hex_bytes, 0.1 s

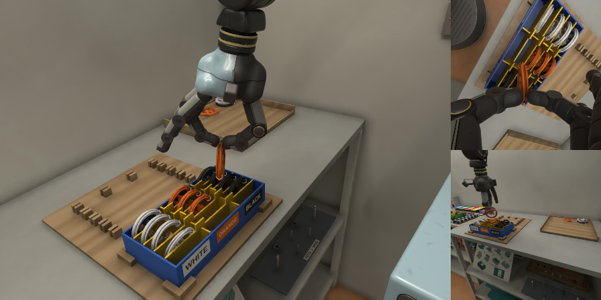R -25 283 527, -21 98 3, -97 -21 9, 4, tips 0 -16 158, 30 98 175, 0 12 160, -30 94 176. Base. Camera 1339, -3 49 87, 100 5 0

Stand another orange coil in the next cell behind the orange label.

86180C81A7FB7DB8DFFFF8008008008007EC807800800800800800800800800800
